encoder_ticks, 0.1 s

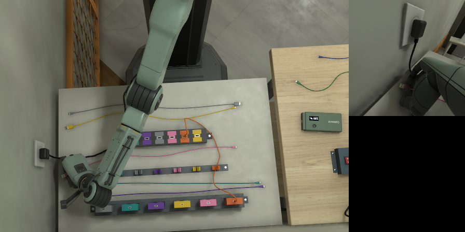R joints 28 35 52 -42 -97 140, 530 -433 849, 13 -40 -91, -95 -32 0, 2, tips 23 42 128, 25 70 130, 8 54 75, -13 52 67. Torso joints 703. Base. Camera 617 -52 2269, -20 1 -98, 5 100 0
2370,2446,2637,1566,941,3640,2,23,42,128,25,70,130,8,54,75,-13,52,67,703,0,0,2048

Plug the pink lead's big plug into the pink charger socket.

2360,2431,2690,1543,917,3624,0,23,47,126,25,64,127,8,54,75,-13,52,67,703,0,0,2048
